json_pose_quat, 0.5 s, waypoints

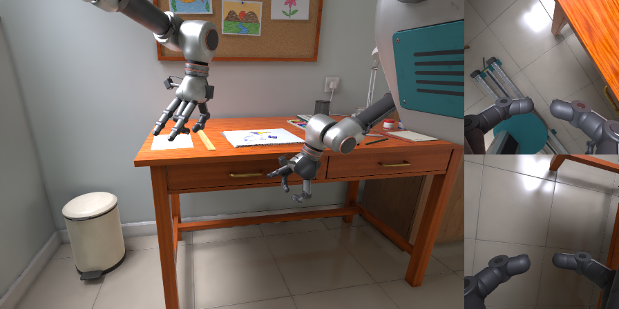R 536 73 633, 14 30 -94, 95 22 21, 22, tips 0 -21 129, 23 100 132, 0 19 130, -23 108 123. L 524 373 853, 3 14 -99, 76 -64 -7, 16, tips 0 18 129, 23 -102 129, 0 -16 131, -23 -101 131. Base. Camera -137 375 1013, 93 -16 -32, -17 -99 0
{"right": {"position": [0.536, 0.073, 0.633], "rotation": [0.038, -0.603, -0.780, -0.164], "gripper": 0.022, "thumb": [0.000, -0.021, 0.129], "index": [0.023, 0.100, 0.132], "middle": [0.000, 0.019, 0.130], "ring": [-0.023, 0.108, 0.123]}, "left": {"position": [0.524, 0.373, 0.853], "rotation": [0.059, -0.905, -0.419, -0.042], "gripper": 0.016, "thumb": [0.000, 0.018, 0.129], "index": [0.023, -0.102, 0.129], "middle": [0.000, -0.016, 0.131], "ring": [-0.023, -0.101, 0.131]}, "base": [0.000, 0.000, 0.000]}

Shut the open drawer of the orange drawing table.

{"right": {"position": [0.511, 0.072, 0.637], "rotation": [0.036, -0.602, -0.780, -0.165], "gripper": 0.048, "thumb": [0.000, -0.035, 0.131], "index": [0.023, 0.104, 0.128], "middle": [0.000, 0.033, 0.132], "ring": [-0.023, 0.122, 0.105]}, "left": {"position": [0.525, 0.373, 0.861], "gripper": 0.044, "thumb": [0.000, 0.033, 0.129], "middle": [0.000, -0.032, 0.131], "ring": [-0.023, -0.103, 0.129]}}
